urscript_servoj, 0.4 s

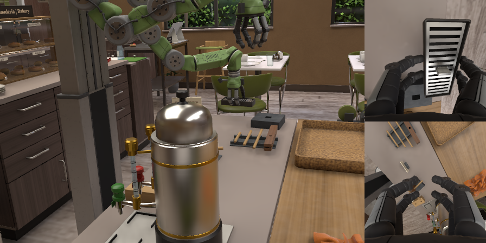R joints -8 41 62 17 111 161 149, 635 -107 1201, 3 4 -100, 86 -51 1, 26, tips 18 -21 147, 18 21 147, -18 21 147, -18 -21 147. L joints 35 10 17 69 139 109 13, 452 488 836, 2 14 -99, 12 98 14, 67, tips 18 74 143, 18 -9 143, -18 -8 142, -18 75 145. Torso joints 805. Base. Camera 858 -1377 1331, -34 89 -29, 94 34 -5
servoj([-0.1458, 0.7121, 1.0770, 0.2964, 1.9363, 2.8038, 2.6008]) # right
rq_move(203) # right
set_thumb([0.018, -0.021, 0.147]) # right
set_index([0.018, 0.021, 0.147]) # right
set_middle([-0.018, 0.021, 0.147]) # right
set_ring([-0.018, -0.021, 0.147]) # right
servoj([0.6077, 0.1743, 0.2973, 1.1987, 2.4186, 1.9111, 0.2253]) # left
rq_move(119) # left
set_thumb([0.018, 0.074, 0.143]) # left
set_index([0.018, -0.009, 0.143]) # left
set_middle([-0.018, -0.008, 0.142]) # left
set_ring([-0.018, 0.075, 0.145]) # left
set_torso([0.805])
set_base([0.000, 0.000, 0.0000])

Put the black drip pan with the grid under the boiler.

servoj([-0.1455, 0.7108, 1.0785, 0.2970, 1.9364, 2.8039, 2.6004]) # right
servoj([0.5945, 0.1970, 0.4747, 1.2115, 2.2542, 2.2161, -0.0968]) # left
rq_move(148) # left
set_thumb([0.018, 0.062, 0.147]) # left
set_index([0.018, 0.002, 0.138]) # left
set_middle([-0.018, 0.003, 0.137]) # left
set_ring([-0.018, 0.065, 0.148]) # left
set_base([0.000, 0.000, 0.0001])
